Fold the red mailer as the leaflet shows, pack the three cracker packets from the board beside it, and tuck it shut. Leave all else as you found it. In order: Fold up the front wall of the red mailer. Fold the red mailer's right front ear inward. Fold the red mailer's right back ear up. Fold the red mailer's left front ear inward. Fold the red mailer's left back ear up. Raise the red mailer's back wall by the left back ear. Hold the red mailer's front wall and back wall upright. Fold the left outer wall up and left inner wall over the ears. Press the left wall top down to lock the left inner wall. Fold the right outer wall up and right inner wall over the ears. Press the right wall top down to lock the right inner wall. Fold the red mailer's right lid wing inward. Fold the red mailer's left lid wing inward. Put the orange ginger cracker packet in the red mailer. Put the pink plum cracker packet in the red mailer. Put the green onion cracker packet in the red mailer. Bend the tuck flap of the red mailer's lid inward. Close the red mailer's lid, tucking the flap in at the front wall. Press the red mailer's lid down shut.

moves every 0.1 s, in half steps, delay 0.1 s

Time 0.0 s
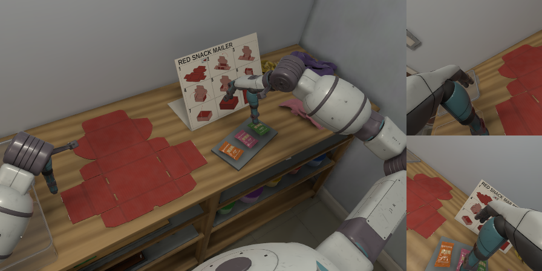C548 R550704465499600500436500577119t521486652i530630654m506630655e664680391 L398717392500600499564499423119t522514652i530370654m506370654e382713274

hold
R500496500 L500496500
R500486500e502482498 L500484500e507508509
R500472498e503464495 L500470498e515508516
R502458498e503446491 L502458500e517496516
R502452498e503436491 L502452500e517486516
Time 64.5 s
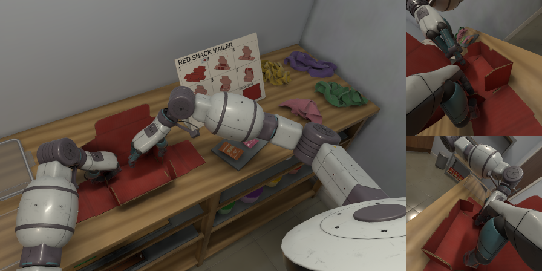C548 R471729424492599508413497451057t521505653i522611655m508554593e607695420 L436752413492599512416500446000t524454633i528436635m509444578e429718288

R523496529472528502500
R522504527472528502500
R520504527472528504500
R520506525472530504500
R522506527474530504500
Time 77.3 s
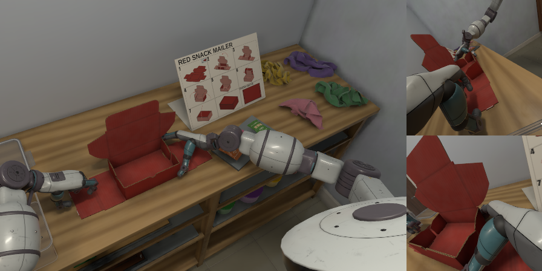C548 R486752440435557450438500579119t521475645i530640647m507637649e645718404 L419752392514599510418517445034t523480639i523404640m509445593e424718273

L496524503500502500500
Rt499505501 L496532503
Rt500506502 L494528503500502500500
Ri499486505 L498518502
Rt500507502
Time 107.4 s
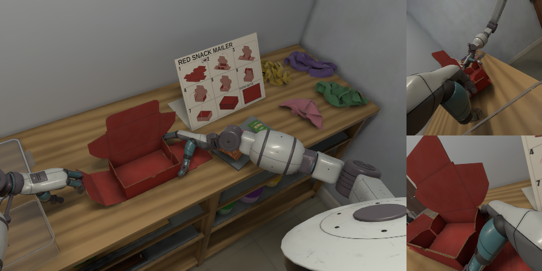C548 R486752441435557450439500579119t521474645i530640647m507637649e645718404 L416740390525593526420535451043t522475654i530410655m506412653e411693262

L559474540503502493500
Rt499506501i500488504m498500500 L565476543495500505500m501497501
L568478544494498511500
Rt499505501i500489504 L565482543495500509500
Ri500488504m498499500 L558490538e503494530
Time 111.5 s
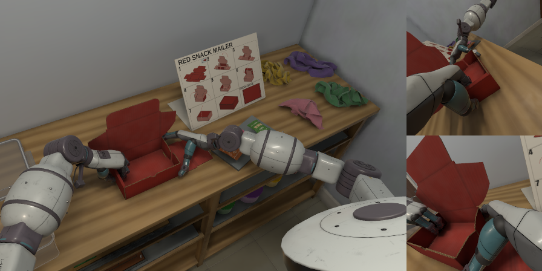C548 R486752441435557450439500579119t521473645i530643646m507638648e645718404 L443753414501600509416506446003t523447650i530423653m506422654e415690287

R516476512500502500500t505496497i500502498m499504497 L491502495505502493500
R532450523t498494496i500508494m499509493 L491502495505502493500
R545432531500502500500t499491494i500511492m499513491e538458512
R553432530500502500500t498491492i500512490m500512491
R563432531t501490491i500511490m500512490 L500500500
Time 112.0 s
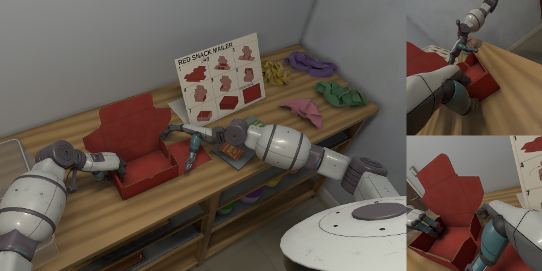C548 R493742445434557451440500580119t520464639i530651639m506649640e653711405 L441753413506599513416512448003t523446650i530422654m506422654e415692285

R573436529m500509492 Lt503478490m500506498
R580432530t500496495m500506495
R575438527
R549460517
Rt501499499
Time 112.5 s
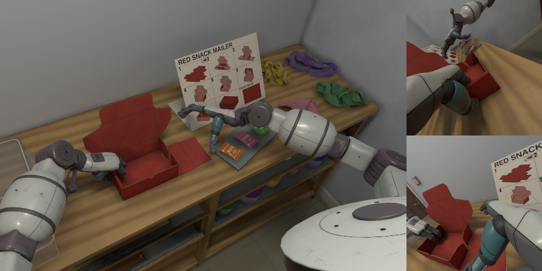C548 R513725453434558452441499581119t520456630i530660630m506660631e666702404 L441753413506599513416512448003t523445650i530422654m506421654e415692285

hold
Lt504478489i500514496m500506498
hold
hold
R502498500
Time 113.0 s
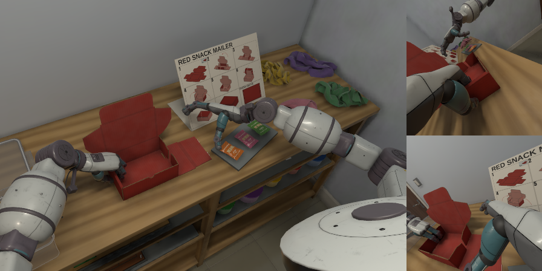C548 R513725453434557451440500580119t521456630i530660630m506660631e666702404 L441753413506599513416512448003t523445650i531422654m506421655e415692285

L502500500t504477489i499515495m500507498
hold
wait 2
Rt500500501i500499501
Rt501505507i500493509m500496505
Rt502514514i500484516m500493509
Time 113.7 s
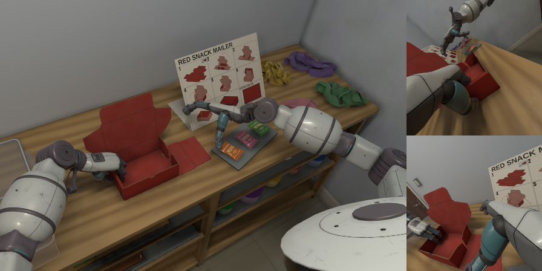C548 R513725453434557451440500580119t521456631i530659631m506660632e667702404 L442753413506599513416512448003t523445650i530422654m505421655e415692285

Rt500524518i500477519m500481517
Rt499525515i500477515m500478517 Lt504476488m500506498
Rt500517509i500485508m500484512
Rt500509503i500491504m500486507
Rt500503501
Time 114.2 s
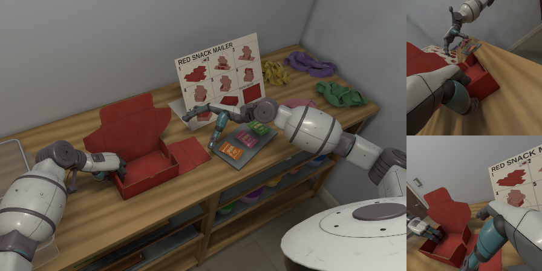C548 R513725453434557451440500580119t522484651i530633652m506637652e666702404 L442753413506599513416512448003t523445650i530422654m505421655e415692285

hold
R500494488508498499500t500509502i500496502m500495501
R502484471521492495500t500513501i500493501m500493500e514478502
R502476457531486493500t500514501i500490501m500490500e519472503
R503474451536484495500t500512500i500490500m500489500
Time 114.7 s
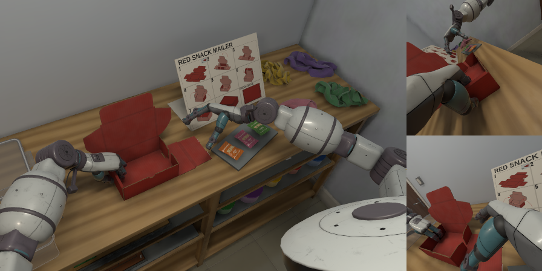C548 R513723448438565456436491577105t521498653i529622656m506624654e669698404 L442753413506599513416512448003t523445650i530421654m505421655e415692285

R499478452536484495500t500511500m500489500
R495478456535482493500t500511500i500494499m500489500
R488482459533480491500t500512500i500493500m500489500 Lt505475487m500505499
R478484463531478491500t500512500i500490500m500489500
R468488464529476491500t500511500i500489500m500488500
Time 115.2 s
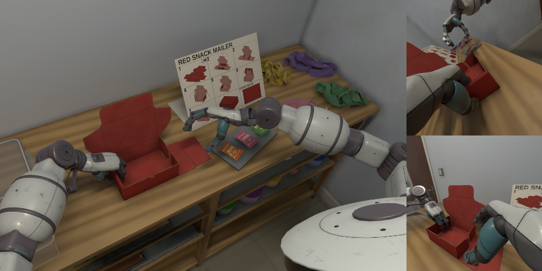C548 R512718437449581470424474560074t521515653i529610655m506607654e669695405 L442753413506599513416512448003t523445650i530421654m505421655e415693285

R461492470527474490500t500502500i500489500m500488500
R455494471527474490500t500501500i500489500m500495500
R453496473527474490500t500501500i500495500m500496500
R454496475527474490500i500495500m499497500e441494527
R451496473527472490500t500503500
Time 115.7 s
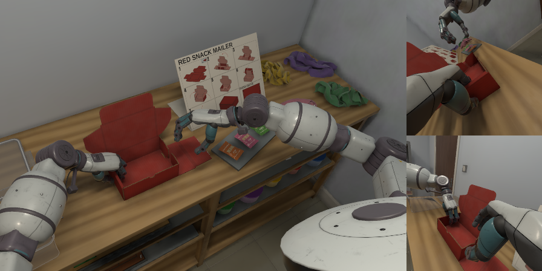C548 R502717430462590480412470536057t521519653i529597655m506597654e656696412 L442753413506599513416512448003t523445650i530421654m505421655e415693285

R451494473527472490500t500504500i500495500
R451496473527474490500t500501500i501499500
R451498471525474490500
R451500469525470490500
R449502469521468493500
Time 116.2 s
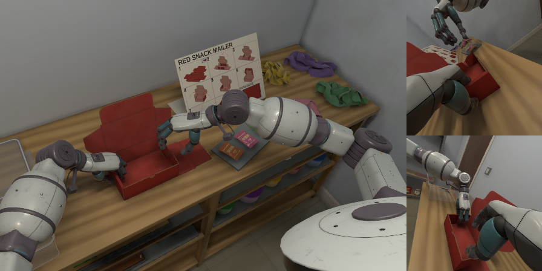C548 R490717424474596495404474506052t521522653i530594655m505594654e639694417 L442753413506599513416512448003t523445650i530421654m505421655e415693285

R447506470518466497500
R444510468514466500500e434500508
R445514470510464502500e436504506 Lt505474487i499515496
R443516470507462505500
R443522470503462506500
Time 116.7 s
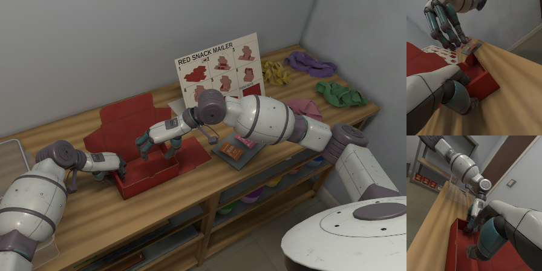C548 R476719416475597501407477472053t521521653i530594655m505594654e622696420 L442753413506599513416512448003t523444650i530421654m505420655e415692285

R443520470501462506500
R445520472501462506500
R447528474500464510500
R450538479496466513500
R464556489491474518500
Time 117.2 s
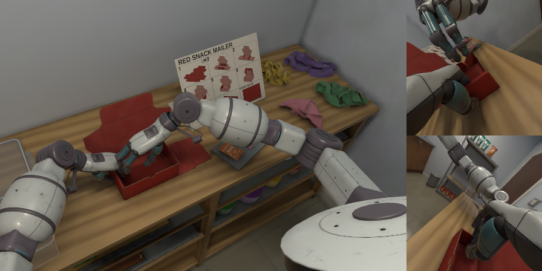C548 R461725409470595492424471443053t521521653i530594655m505594654e604704416 L442753413507599513416512448003t523444650i530421655m505420655e415692285

R480566503485486521500
R495558509487496518500e504554471
R499528506
R501504504
R500500500500500500500
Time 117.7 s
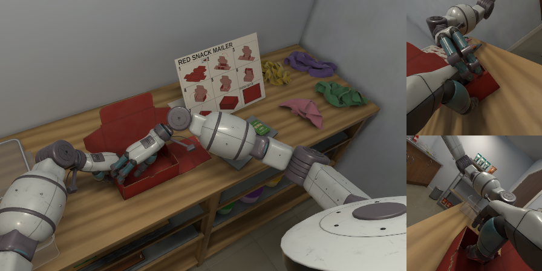C548 R457736409459589481434456439053t521521653i530594655m505594654e602714411 L442753413507599513416512448003t523444650i530421655m505420655e415692285

Rm501500500
hold
R502506502
R504514501500498500500
R509538503 L502512502495498507500
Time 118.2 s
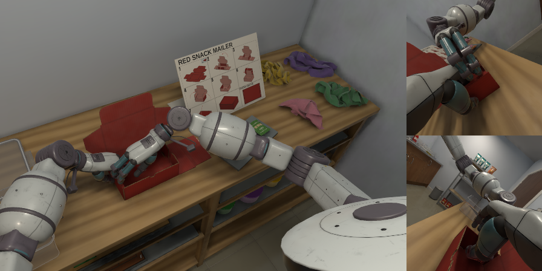C548 R457737409459589481434456439053t521522653i530594655m506594654e602714410 L442753413507599512416512448003t523444650i530420655m505420655e415692285

R513568506 L507532503487496518500
R513574508m499500500 L507546503485494523500
R509570507i500495500 L505554503t502483492i500520493m501512495
R500564502502498490500i501489500m501491500 L501556504493500505500
Ri502485500m502487500
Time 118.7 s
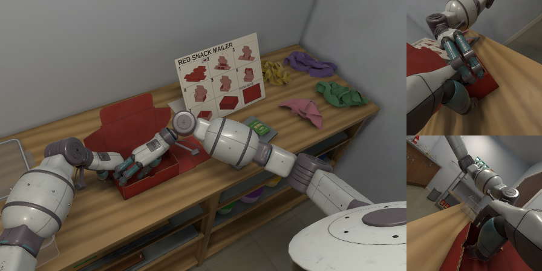C548 R460741410454586478437451440063t521522653i528606654m504604654e604720407 L442755413496600507417500444003t521445650i530422654m505421655e416690289

R494558499i502482500m502485500
Ri502479499m502483499 L496544501
Ri502477499m503481499
Ri503476499m503480499
Ri503475498m503479498
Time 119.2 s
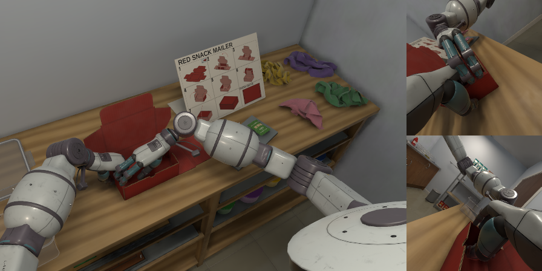C548 R459741410453585477438450440062t521521653i528604654m505603655e604720407 L443755413496600507417500445003t522447650i530423653m505423654e416690289

Ri502474498m503478498
Rt500499500i502489500m502490499
R498556500t500505500i501494500m501495499 L494536501e498498502
R498548500i500496500m500497499e494484511 L494528501
R493538497i500495500e492480511 L496518501
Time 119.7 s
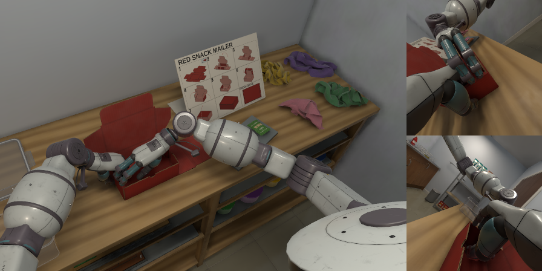C548 R459741410453586477437450441061t521523653i529605655m505603654e604720408 L443755413496600507417500445003t522447650i530423653m505423654e415689289

R491528495m501494500e487478510 L496510501
R491520495e487482510 L496508501
R491512495e489482510
R491492493e490478512
R493472491e492472513
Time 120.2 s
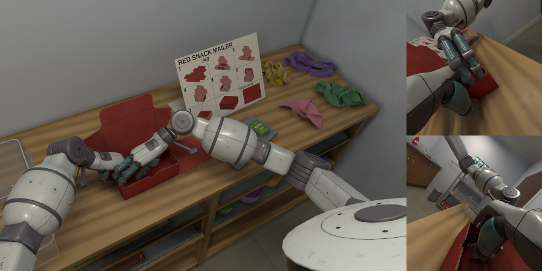C548 R459740409457588478436453439055t521526653i529602654m506600654e603717409 L443755413495600505416499445003t522447650i530423654m505423654e415688289

R493472493t500494500i501495500m500497500e494476511
R498484498
hold
hold
hold
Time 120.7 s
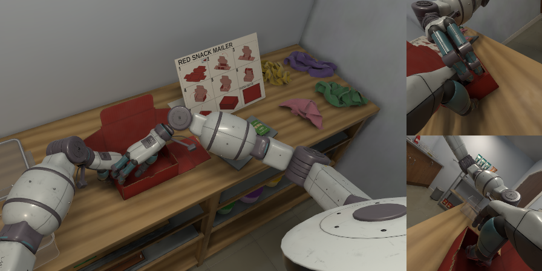C548 R458736408460589480435457438055t521521653i530596654m506596654e602714411 L442755413495600505416499445003t522447650i530424654m505423654e415688289

hold
R498506500
hold
R498506500
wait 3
R496514501
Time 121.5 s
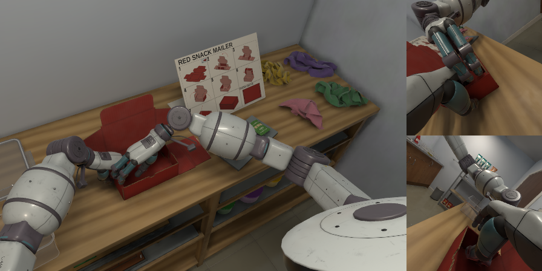C548 R458736408460589480435457438056t521520653i530596654m506596654e602714411 L442755413495600505416499445003t522447650i530424654m505423654e415688289

R496528503 L500514500
R503564508 L500532502
R514588512e511534480 L500550502
R514584510e512528486 L498560502
Ri501491501m501494500e505518491 L498566502
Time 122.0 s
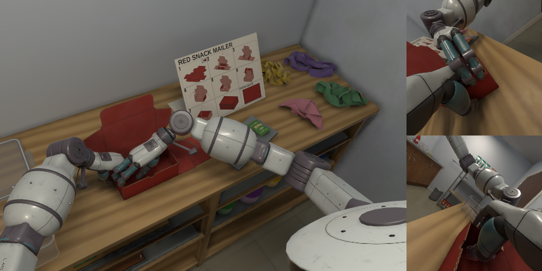C548 R459742410455587478437452439067t521520653i528608654m504606654e603718408 L442755413495600507417500445003t521448651i530425653m505424654e416689289

Ri502484501m502488500 L496566503
Ri502480501m502485500
R494566499i502477501m502483500
Ri503475500m503481499
Ri503473500m503479499
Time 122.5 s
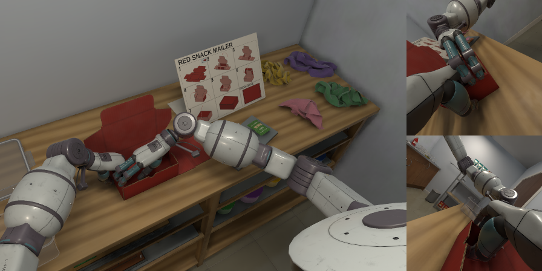C548 R459742410453585477438449441067t521520653i528609654m504606655e603720407 L443755413496600507417501444003t521450651i530426652m505425653e416690290

R494566501509498482500i503471499m503478498
Ri503469498m503477497
Ri502469497m502476496
R496566503i502468497m502476496 L494560501
R496560503i502467496m502476495 L494550501
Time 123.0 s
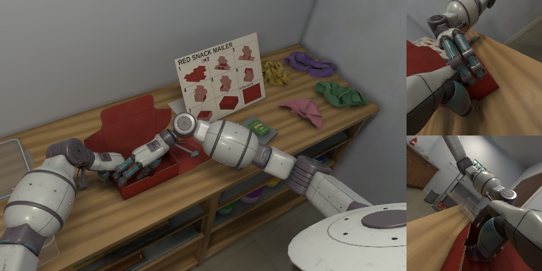C548 R459741409452585476438449441062t521520653i529603655m505601656e603720407 L443755413497600507417501444003t521450651i530426652m505425653e416690289

R496552503i502467496m502476495 L494542501
R496546503i501467495m502476494 L494532501
R498542502i500468495 L496522501
R501536504 L496514501
R503526504m500482494 L496510501
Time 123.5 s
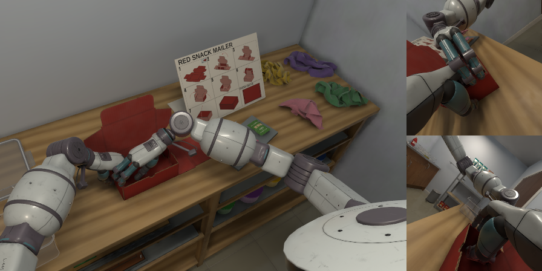C548 R457740408455586477437451440053t521520653i531594655m507593655e602719408 L442755413496600506417500445003t522449651i530425653m505424654e415689289

R503514504
R503500504i500476495m500486493e502476514
R503488504i499481496m500489494e502474516 L496510501
R503486504i499488497m500495497e504478512
Ri499494498m499512504
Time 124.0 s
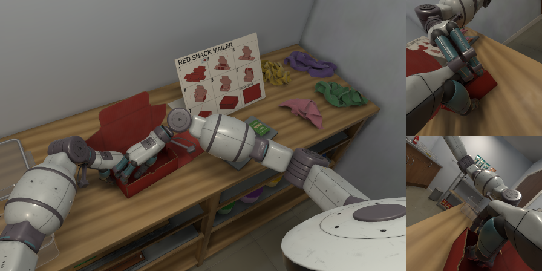C548 R457737408459589479435455439037t522520653i530576652m507579649e602715411 L443755414496600505416499445003t523448651i530423654m505425653e415689290

Ri500504500m499516505
Ri500519503m499515504
Ri500520503
Ri499516502m500503501
hold
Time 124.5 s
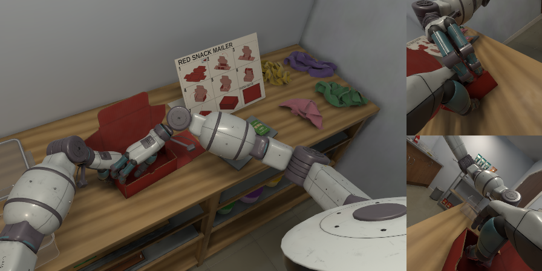C548 R457736408459589480435456438054t522520653i530593654m506596654e601714411 L442755414495600505417499445003t523448651i530424653m505425653e415689289

R500504500i500503500 Lt500478490i499517494m501506497
R503498504502498498500
R512482514507490491500
R525466531512486484500
R538460551513496480500
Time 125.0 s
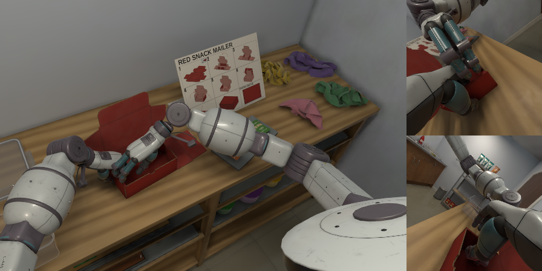C548 R460732411465592482436463433056t521520653i530596655m506596655e600708414 L442755414495600505417499445003t522448651i529424653m506425653e415689289

R551464567515510477500
R558462576515518477500e537434533
R552464575513518480500m498492498
R528482540508510487500m499498499
hold
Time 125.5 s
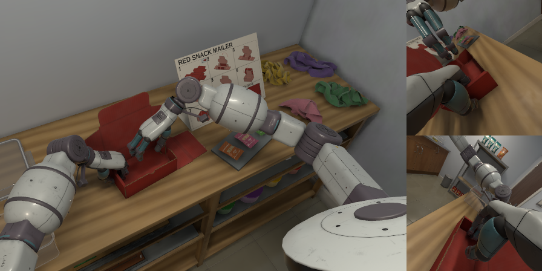C548 R473724427481598496425482437056t521520653i530596655m506595654e607694420 L442755414495600505417499445003t522448651i529424653m506425653e415689290

Rm500501500
hold
Ri500501500
Rt500495501i499507502m500492497
R500502500t500484502i496516502m501474483
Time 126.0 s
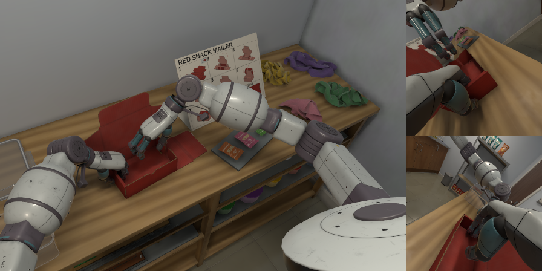C548 R473724427481598496425483436057t521519653i530598655m506595654e606694420 L442755414495600505417499445003t522448651i529424653m506425653e415689289

Rt500473500i493526500m502462459
Rt500473498i493524497m502467450
Rt500481497i495517496m502483462
Rm501496483
Rm501498492
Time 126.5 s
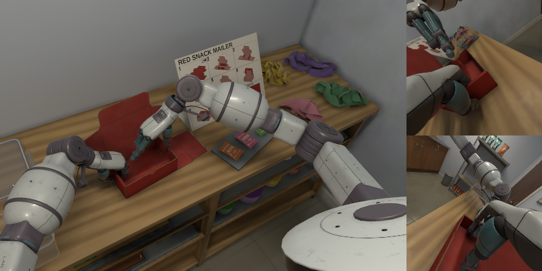C548 R473724427481598496425483436084t521487652i522628653m508554599e607694420 L442755414496600505417499445003t522448651i529424653m506425653e415689289

Rm500500494
R509506509t500502501i500497501m500500494
R539514528498504498500t500506501i500494501m500501497
R566520548495508497500t500509501i500490501
R582524558493510497500t500511501i500490501e567502500
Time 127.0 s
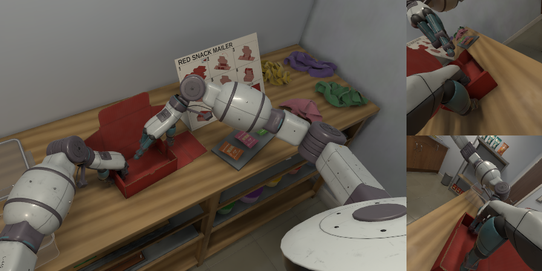C548 R480726432482598495423483439077t521490653i522621655m509554593e613695420 L442755414496600505417499445003t522448651i529424653m506425653e415689289

R582522558495508497500t500511501i500490500e565498500
R580522559495508497500i500490500e562498496 Lt500479491m500506498
R577524555495508497500i500489500e556502495
R577528555495508497500t500501498i500490495e554502494
R570538550495508495500t500504499i501489489e545506493
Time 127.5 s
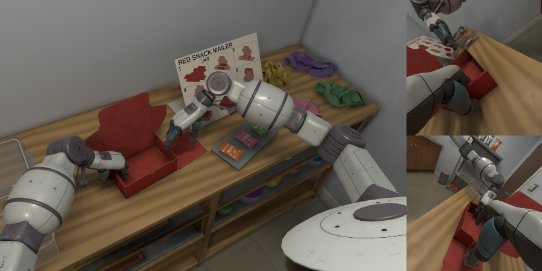C548 R501732446484598492418482446057t521502654i522605654m509554593e629695419 L442755414496600505417499445003t522448651i529424653m505425654e415689289

R553554540497506496500t500508499i500494491e531512491
R532572523498504498500t500509499i501496492e516522487 L495510497498502502500
R516582512t501510494i501498495e504528487 L487510492498506502500
R507576503t502511486 L477510485500510500500
R500546500t501509496i500496499m500500499 L471510482500512500500
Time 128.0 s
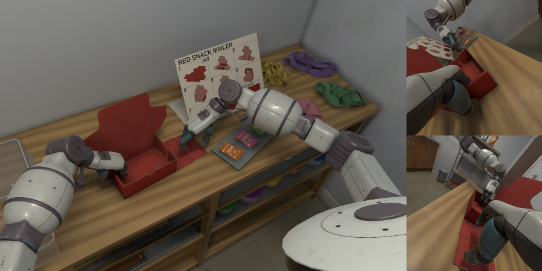C548 R510749452485598490416482449038t523516648i523596641m509554593e633701416 L441755413496600506415499448003t522448651i529424653m505425654e415689289

R498514500t499498503i500500499m499500500 L469510481498512502500
Rt499499500m499500500 L471510480498512502500
Rt500502495i500499500m500500501 L475510484498510502500
Rt500511493i501493499m501500497 L482510491498506502500
Rt500500496i500501500m501500500
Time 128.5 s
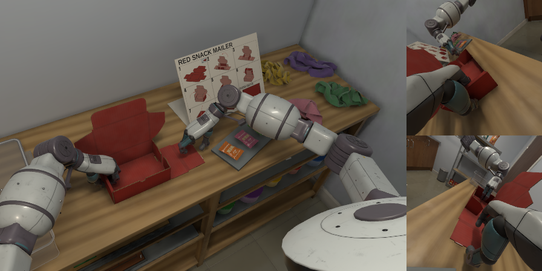C548 R510751452485598491416482449032t523522643i524593641m508554593e633702416 L435755409496600506410499455003t522448651i529424653m505425654e415689288

Rt500499500i500500499
Rt500501500i500498499m500500498
Rt500499497i499502500m500500501
hold
R498498502i499505501
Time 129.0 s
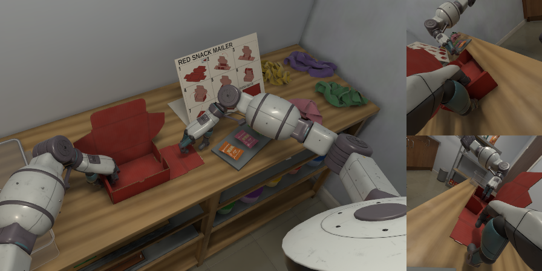C548 R510751452485598491416482449032t523522640i524594640m509554592e633702416 L435755409496600506410499456003t522448651i529424653m505425654e415689288

hold
hold
hold
R498514498
R496526499
R496532499
